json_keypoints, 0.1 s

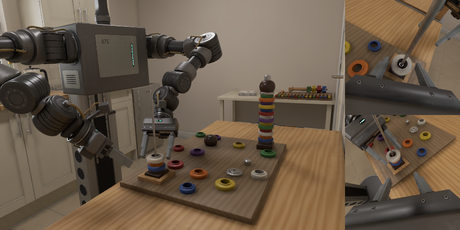R 470 -302 118, 25 68 -69, 94 -34 0, 60. L 484 -185 91, 30 -65 -70, -91 -42 0, 70. Camera 989 -715 379, -61 76 -22, 78 62 -5
{"right": {"points": [440.2, -383.5, 201.1, 432.4, -288.6, 117.7, 507.8, -316.3, 117.8]}, "left": {"points": [447.3, -106.6, 174.9, 442.5, -203.8, 91.3, 524.5, -166.0, 91.5]}}

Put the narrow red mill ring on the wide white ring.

{"right": {"points": [440.2, -383.3, 201.2, 432.4, -288.5, 117.8, 507.7, -316.2, 117.9]}, "left": {"points": [440.1, -72.1, 184.4, 439.7, -169.4, 100.8, 520.3, -127.5, 101.0]}}
